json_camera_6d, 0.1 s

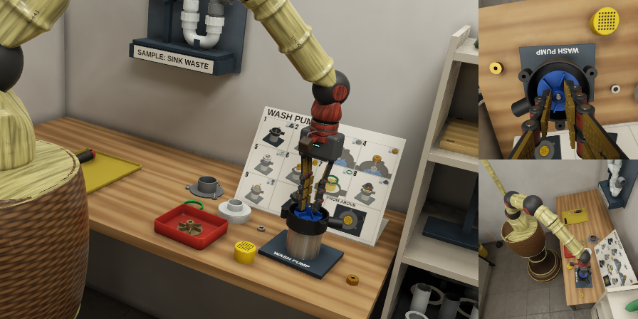R 170 101 1240, -11 93 35, -84 -28 47, 18. Base. Camera 666, 11 -93 -36
{"arm": {"position": [0.170, 0.101, 1.240], "rotation": [-0.538, 0.243, -0.807, -0.836, -0.281, 0.472], "gripper": 0.018}, "base": [0.000, 0.000, 0.000]}

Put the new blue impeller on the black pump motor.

{"arm": {"position": [0.169, 0.107, 1.241], "rotation": [-0.538, 0.243, -0.807, -0.835, -0.281, 0.472], "gripper": 0.015}, "base": [0.000, 0.000, 0.000]}
